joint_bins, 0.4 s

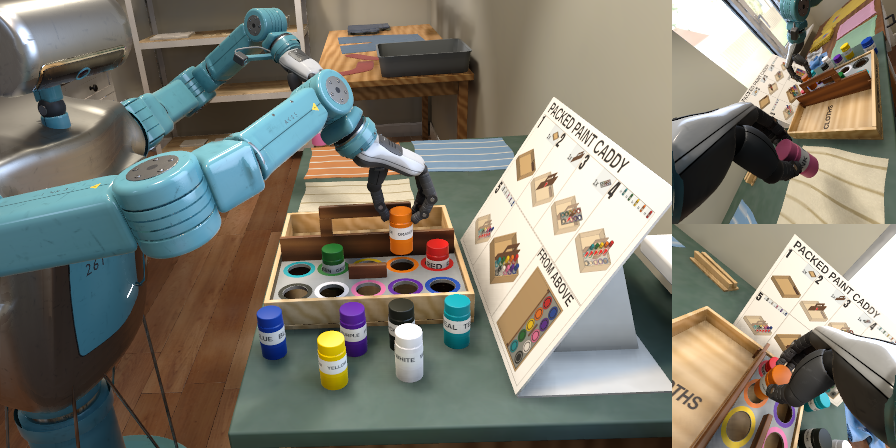R joints 116 3 -84 72 66 -76 66, 648 71 137, -1 12 -99, 99 13 1, 29, tips 15 24 124, 21 67 125, 4 68 126. L joints 135 97 -84 118 111 -73 -12, 457 382 211, 20 -8 -98, -79 58 -20, 30, tips 14 -23 124, 21 -67 126, 4 -68 125. Torso joints 137. Base. Camera 719 -767 518, -19 89 -42, 98 17 -7

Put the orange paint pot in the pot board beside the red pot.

121 129 125 132 122 132 132 37 128 128 128 128 128 128 128 128 128 128 128 128 128 128 128 128 39 129 128 128 128 128 128 128 128 128 128 128 128 128
